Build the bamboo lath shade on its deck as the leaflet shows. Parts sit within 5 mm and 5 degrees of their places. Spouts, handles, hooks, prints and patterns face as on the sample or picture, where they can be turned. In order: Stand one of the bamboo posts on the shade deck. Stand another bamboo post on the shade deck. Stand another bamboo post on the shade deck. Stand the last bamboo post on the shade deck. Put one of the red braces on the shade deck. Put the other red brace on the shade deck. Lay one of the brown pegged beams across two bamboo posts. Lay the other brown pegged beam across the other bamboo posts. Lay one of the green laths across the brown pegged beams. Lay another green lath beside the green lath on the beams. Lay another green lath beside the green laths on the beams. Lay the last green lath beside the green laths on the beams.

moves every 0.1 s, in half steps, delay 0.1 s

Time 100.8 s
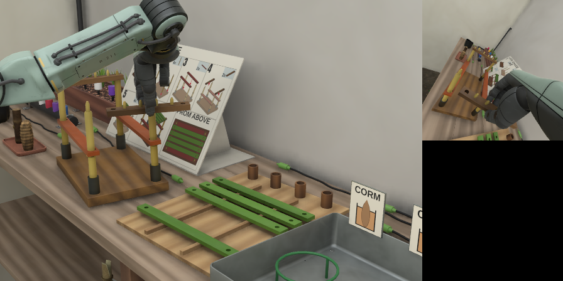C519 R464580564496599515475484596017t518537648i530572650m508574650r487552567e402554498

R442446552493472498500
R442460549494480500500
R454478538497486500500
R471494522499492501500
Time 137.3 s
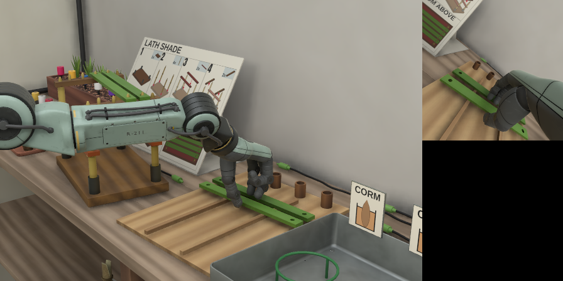C519 R518633551509599508573488567033t519530649i531582650m508581650r487548579e411572502

R497512497
hold
hold
Rt500502500i500497500m500498500
Rt500505500i500494500m500495500
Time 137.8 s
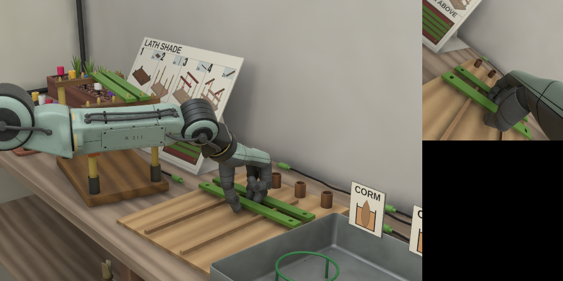C519 R517635551509599508573488567033t519530649i531582650m508581650r487548579e410572502

hold
Rt500505500i499494500m500495500
Rt500504500i499494500m500495500
Rt500499500i500499500m500495500
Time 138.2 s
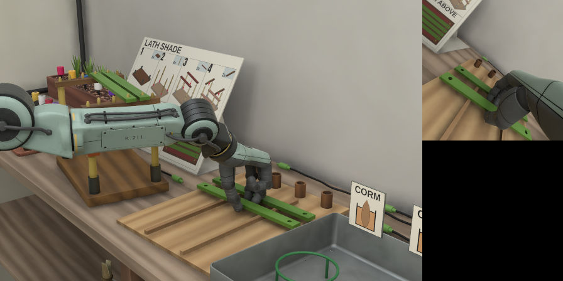C519 R517635551509599508573488567023t519534649i531576650m508576650r487548579e410572502

Rt501506499i500497499m500498499r500500499
Rt502514496i499494497m500496497r500500497
Rt502520494i499491497m500494496r500500496
hold
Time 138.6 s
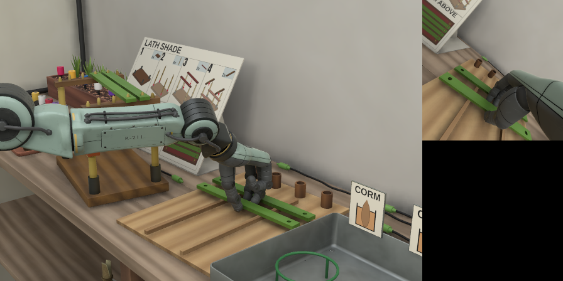C519 R517635551509599508573488567020t519536649i531574650m508574649r487548577e410572502

Ri499490497m499492497r500500497
Ri498490497r500500497
Rr500500497
Rr500501497
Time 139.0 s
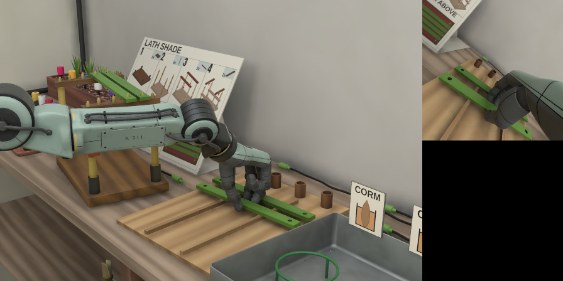C519 R517635551509599508573488567019t519536648i531574650m508575649r487548573e410572502

R500496500
R500492500r500501497
R500490500
R499490501r500501497
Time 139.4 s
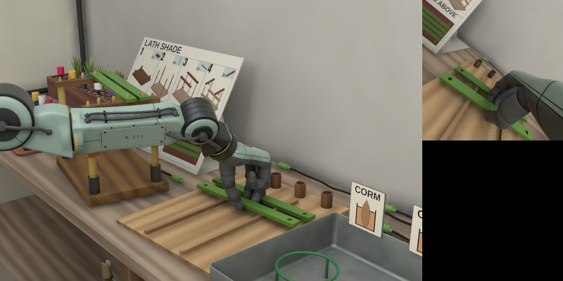C519 R517634551509599508573488567019t519536648i531574650m508574649r487550571e410572502

R499480501
R497466506
R487446518503502497500r500501499
R474428531506502494500
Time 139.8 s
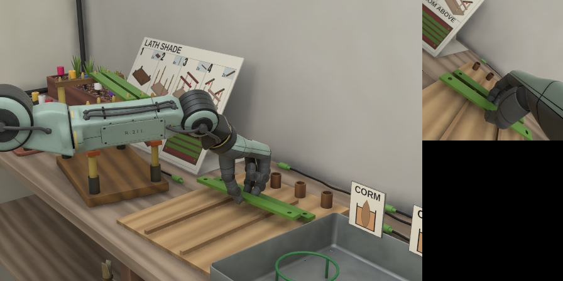C519 R517628552509599508574487567019t519536648i531574650m508574649r487551568e408573502

R465418539507502490500
R462414542509504489500
R459414542513506488500
R458414540514506486500
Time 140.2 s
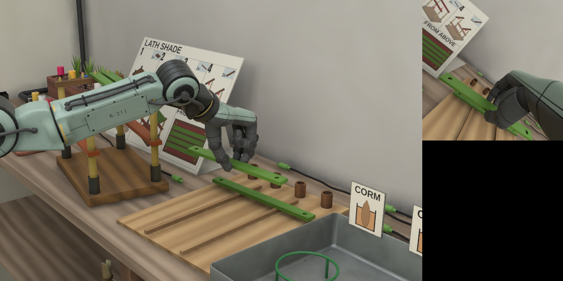C519 R511612559516598513574479564019t519536648i531574650m508574649r487551567e401577503

R457416539516506482500
R452416537516506479500
R447418534515508481500
R444420534515510483500
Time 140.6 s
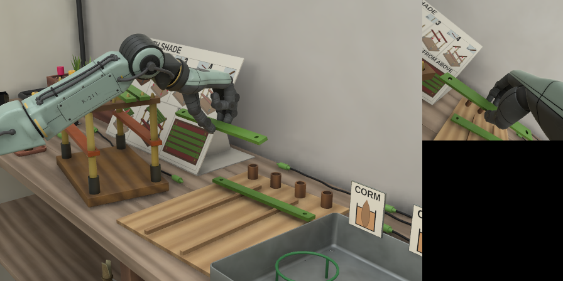C519 R500591569532592524573460556019t519536648i531574650m508574649r487551567e388583503

R437426533510510487500
R430432531506510492500
R420444529500510500500
R413456531497510508500
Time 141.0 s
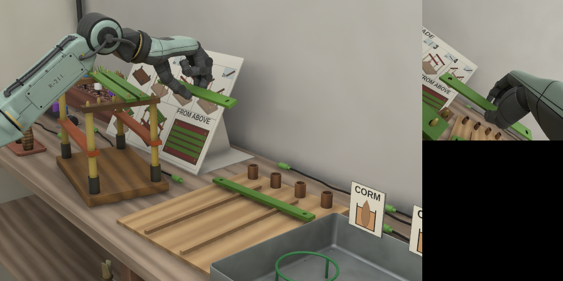C519 R486574576542587527573450547019t519536648i531574650m508574649r487551567e379585505

R409470532493508515500
R409482535488508520500
R409492540488508522500
R408498546487506524500
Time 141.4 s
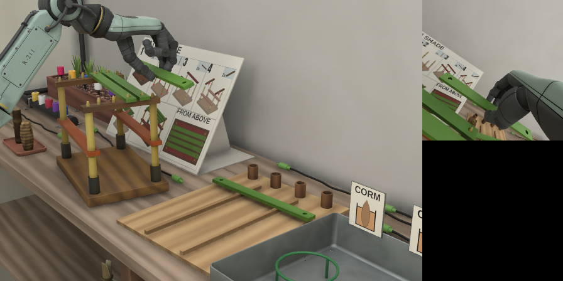C519 R465569583534592519581461544019t519536648i531574650m508574649r487551567e377585512

R410500550488504522500
R413502553491504520500
R417504555493504515500
R422508552493502513500
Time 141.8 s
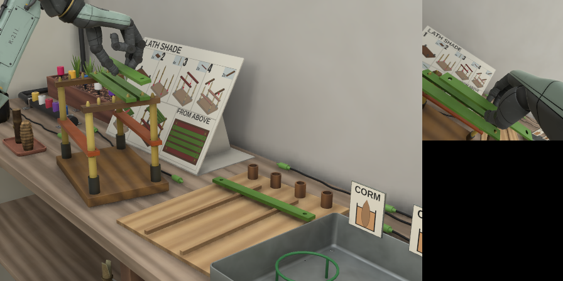C519 R445569594521597511588476542019t519536648i531574650m508574649r487551567e375582522

R440512541
R460514527497500506500
R480508514
R496502504
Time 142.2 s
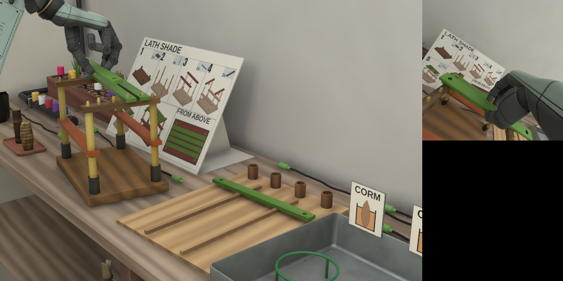C519 R433571601516598508589482542019t519536648i531574650m508574649r487551567e372581525

hold
hold
R500514500
R500528500501498501500
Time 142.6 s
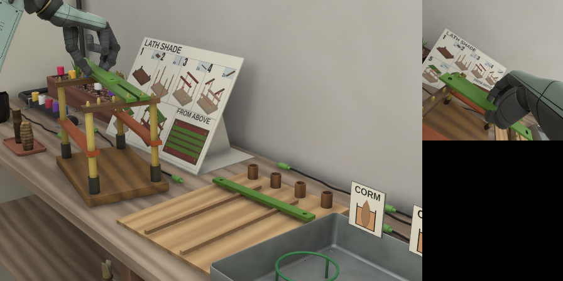C519 R433572602516598508589482542019t519536648i531574650m508574649r487551567e372582525

R500530497
R500526497
R500520500
R500518500
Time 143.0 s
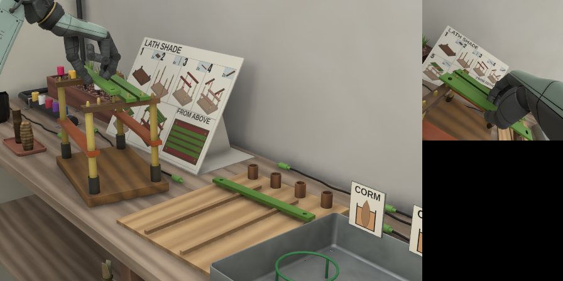C519 R433578601515599509589483543019t519536648i531574650m508574649r487551567e370583521

R500510500t501518495m500493498
hold
hold
hold
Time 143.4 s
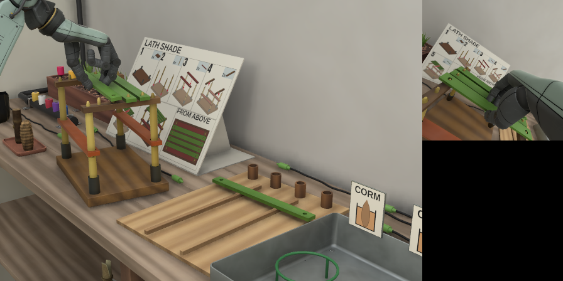C519 R433580602515599509589483543019t519536648i531574650m508574650r487551567e370584520

R496502498505500487500t500509498i499495499m500496499
R493502498509500478500t500501500i500499500m500499500
R493502498507500485500t500499500i500501500m500501500
R497502500503500494500
